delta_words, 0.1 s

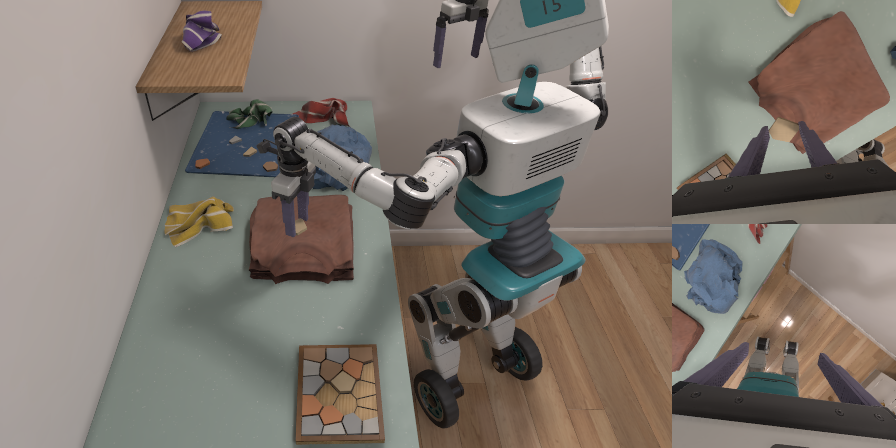R 353 685 1492, 0 100 0, 87 0 49, 128. L -95 888 992, 0 100 0, 43 0 90, 55. Base. Camera 1060, 0 67 74, 100 0 0

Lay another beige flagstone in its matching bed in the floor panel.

R right 1 tipaway 0 L away 1 tipaway 0 close 10 B458497562
